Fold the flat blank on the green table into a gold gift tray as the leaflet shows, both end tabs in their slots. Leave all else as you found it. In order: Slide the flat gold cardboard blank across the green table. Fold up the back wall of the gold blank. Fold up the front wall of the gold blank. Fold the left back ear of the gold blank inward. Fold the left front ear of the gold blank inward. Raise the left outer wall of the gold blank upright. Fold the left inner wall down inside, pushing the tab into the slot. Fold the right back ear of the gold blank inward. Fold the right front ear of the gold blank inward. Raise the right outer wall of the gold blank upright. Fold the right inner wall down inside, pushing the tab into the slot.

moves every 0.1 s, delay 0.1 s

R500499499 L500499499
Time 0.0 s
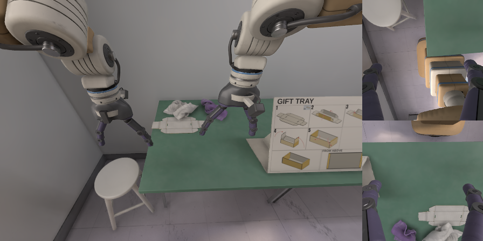C538 R535562315500600500400500500126t500426646i500574647e574487274 L458570312500600500600500499126t500575646i500426647e415491276

Rt500498499i500503499
Rt500490494i500510495
Rt500481488i500520489
Rt500477483i500524484
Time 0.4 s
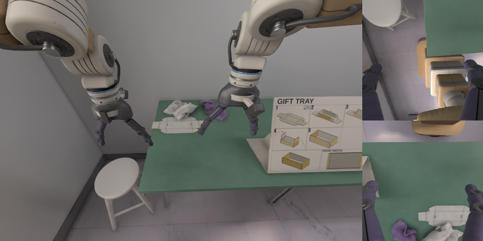C538 R535562316500600500400500501126t500419643i500579644e573487274 L458570312500600500600500499126t500575646i500426647e415491276

Rt500482485i500519486
Rt500491491i500511491
Rt500497497
hold
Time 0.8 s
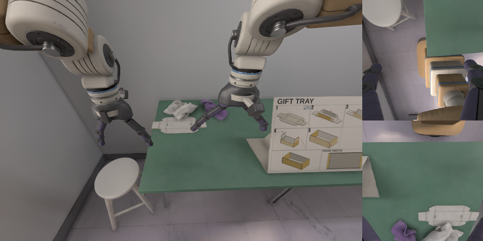C538 R535562316500600500400500500126t500399627i500601629e573487274 L458570312500600500600500499126t500575646i500426647e415491276

Rt500501501i500499501 Lt500499500i500501500
R500499501503500500500t500505504i500494503 L501499499498493498500t500488500i500512500
R499500505507500500500 L501499499496483496500
R497502513510500500500t500505504i500495503 L501501500494476494500t500489500i500511500
R494506521511500500500i500496502 L502503501493474493500t500493500i500511500
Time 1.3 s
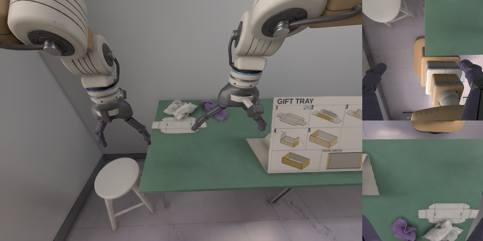C538 R534562317500600504400500501126t500402629i500595633e574487274 L458570312503600497599498510113t500565646i500436647e414492277

R491511530511500500500t500507505i500489507 L503506501492473492500t500494500i500511500
R490516537511500500500t500501501i500496502 L505509501493473493500t500495500i500511500
R490521542511500500500i500503498 L505513501493474493500t500494500i500511500
R489526545511500500500 L506515501493474493500t500493500i500511500
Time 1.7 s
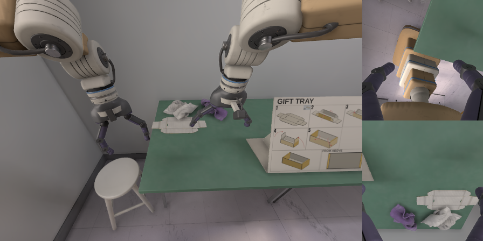C538 R530568332500598521400500500126t500407633i500588637e570492279 L460573313517598490585491552090t500556646i500450647e406500282

R488531547511500500500 L506518501493474493500t500492500i500511500
R488535549512500500500 L506520501493473493500t500492500i500511500
R489536546512500500500 L505521501493474493500t500492500i500512500
R489536543512500500500 L506521500493474493500t500492500i500512500
